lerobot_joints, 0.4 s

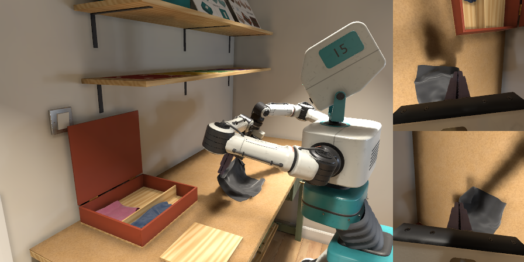R joints 100 34 -86 106 81 -82 -27, 518 -78 127, 38 15 -91, -90 -16 -40, 2. L joints 108 35 -98 115 81 -81 0, 487 108 110, 42 -2 -91, 90 15 41, 2. Torso joints 254. Base. Camera -179 1092 596, 62 -75 -25, -77 -63 -1
{"right_j1.pos": 99.5, "right_j2.pos": 33.6, "right_j3.pos": -85.9, "right_j4.pos": 106.2, "right_j5.pos": 81.1, "right_j6.pos": -81.7, "right_j7.pos": -27.0, "right_grip.pos": 2, "left_j1.pos": 108.5, "left_j2.pos": 35.0, "left_j3.pos": -97.9, "left_j4.pos": 115.3, "left_j5.pos": 80.7, "left_j6.pos": -80.8, "left_j7.pos": 0.1, "left_grip.pos": 2, "t1.pos": 253.9, "forward.pos": 0.0, "left.pos": 0.0, "turn_left.pos": 0.0}

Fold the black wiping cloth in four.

{"right_j1.pos": 98.9, "right_j2.pos": 35.8, "right_j3.pos": -85.3, "right_j4.pos": 109.6, "right_j5.pos": 82.5, "right_j6.pos": -81.7, "right_j7.pos": -29.2, "right_grip.pos": 3, "left_j1.pos": 107.7, "left_j2.pos": 35.5, "left_j3.pos": -98.0, "left_j4.pos": 116.3, "left_j5.pos": 81.1, "left_j6.pos": -80.3, "left_j7.pos": -1.1, "left_grip.pos": 3, "t1.pos": 253.9, "forward.pos": 0.0, "left.pos": 0.1, "turn_left.pos": 0.0}
